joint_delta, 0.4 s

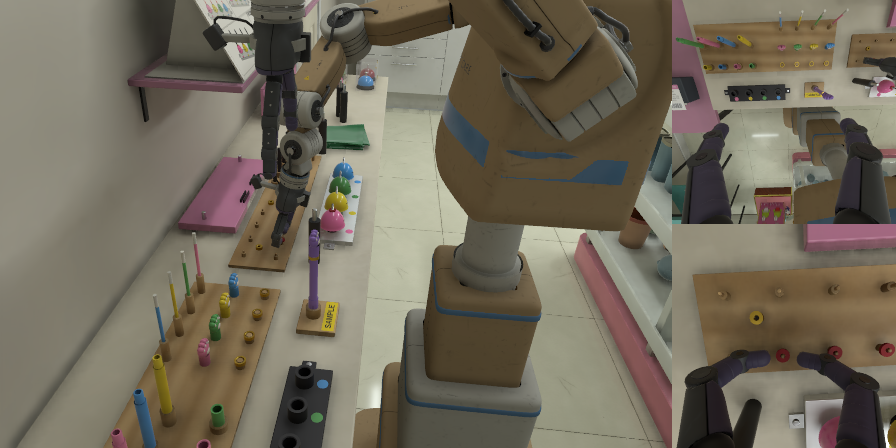R joints 76 7 -120 74 -53 -17 -105, 423 -141 20, 21 -2 -98, -10 -99 0, 27, tips 0 -22 130, 0 21 131. L joints 135 30 -107 111 -83 38 -102, 342 226 408, 0 0 -100, 0 -100 0, 126, tips 0 75 146, 0 -74 147. Torso joints 626. Base. Camera 216 854 677, 7 -85 -52, -99 -10 3

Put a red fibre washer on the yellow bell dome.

R495498497493506500496486t500507500i500492500 B500500500
